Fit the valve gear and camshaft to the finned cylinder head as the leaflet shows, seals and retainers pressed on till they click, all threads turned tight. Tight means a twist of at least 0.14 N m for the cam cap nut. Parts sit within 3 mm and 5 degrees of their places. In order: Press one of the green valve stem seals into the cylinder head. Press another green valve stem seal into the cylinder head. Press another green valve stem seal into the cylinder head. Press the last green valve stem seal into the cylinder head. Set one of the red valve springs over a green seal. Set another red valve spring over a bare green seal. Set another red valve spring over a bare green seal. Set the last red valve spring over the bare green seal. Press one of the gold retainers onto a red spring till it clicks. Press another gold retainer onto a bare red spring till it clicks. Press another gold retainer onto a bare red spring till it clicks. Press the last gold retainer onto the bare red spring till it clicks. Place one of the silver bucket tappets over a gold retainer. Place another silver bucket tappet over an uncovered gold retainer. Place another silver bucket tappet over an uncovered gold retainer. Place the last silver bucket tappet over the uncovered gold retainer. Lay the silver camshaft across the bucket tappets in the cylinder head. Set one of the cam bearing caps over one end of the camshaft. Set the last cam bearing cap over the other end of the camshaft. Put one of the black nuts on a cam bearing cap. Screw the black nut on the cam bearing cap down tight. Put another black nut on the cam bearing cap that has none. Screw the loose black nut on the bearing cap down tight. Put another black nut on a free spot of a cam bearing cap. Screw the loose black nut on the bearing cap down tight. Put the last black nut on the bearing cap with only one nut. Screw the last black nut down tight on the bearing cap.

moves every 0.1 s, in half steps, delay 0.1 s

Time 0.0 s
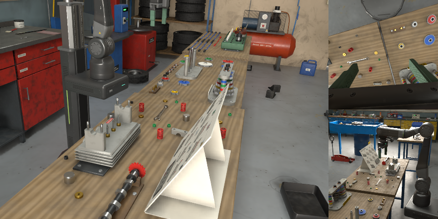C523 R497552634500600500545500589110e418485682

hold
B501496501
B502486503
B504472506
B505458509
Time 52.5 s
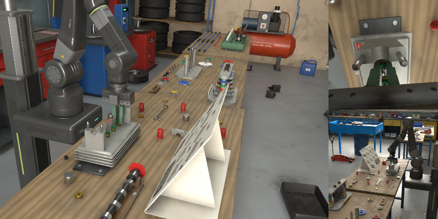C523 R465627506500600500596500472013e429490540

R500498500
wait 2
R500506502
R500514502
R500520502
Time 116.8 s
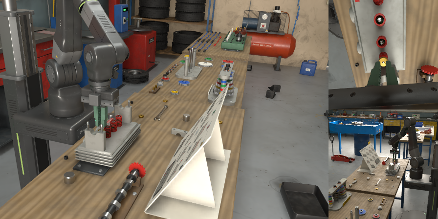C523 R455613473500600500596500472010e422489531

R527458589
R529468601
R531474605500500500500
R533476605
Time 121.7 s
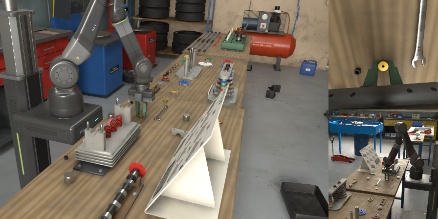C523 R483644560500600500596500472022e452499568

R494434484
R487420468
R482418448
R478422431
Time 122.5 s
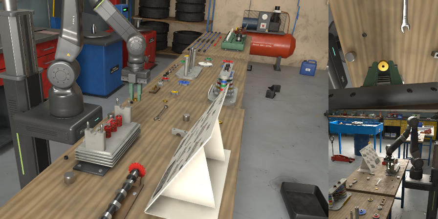C523 R477616542501600501596500472022e418486554

R474434417
R474440415
R471460407
R469484401
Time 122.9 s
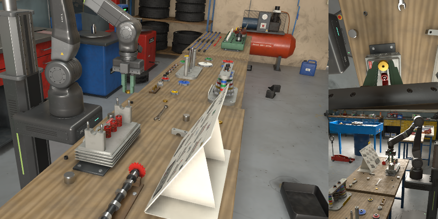C523 R470600522501600501596499472022e403485552

R469508397
R469524397
R471534399
R471540403
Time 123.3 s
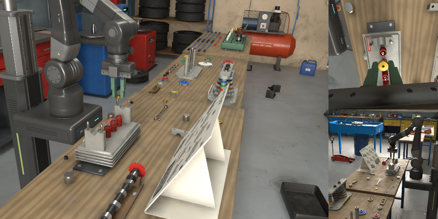C523 R463602501501600501596500472022e411486547

R474544415
R478546433
R487546460
R496542486
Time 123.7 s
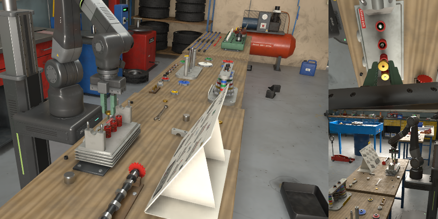C523 R459610485500600501596500472022e418487539

R500526500
hold
hold
hold
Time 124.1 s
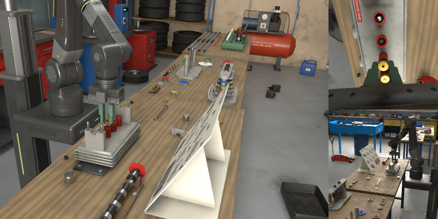C523 R458616484500600500596500472022e423489535

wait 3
R500498502
hold
hold
R500500502
hold
R500506502
R500510500
R500512500
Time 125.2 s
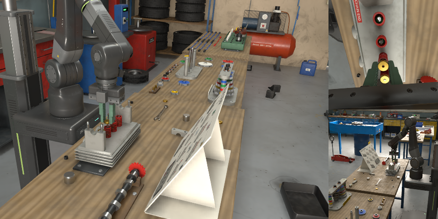C523 R458616484500600500596500472022e423489535

R498512500
hold
R500504502
hold
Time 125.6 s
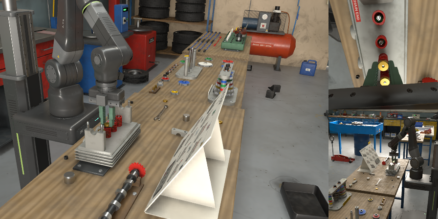C523 R458619483500600500596500472022e425489533

hold
hold
R500502500
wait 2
R500500502
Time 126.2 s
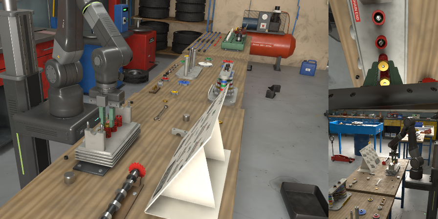C523 R458619484500600500596500472022e425490533

hold
R500500502500500500510
R500498502500500500508
hold
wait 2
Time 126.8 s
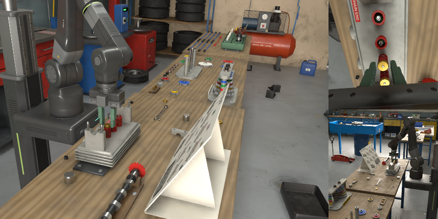C523 R458619484500600500596500472032e425490533

R498494500
R498488500
R500486502
R500488502
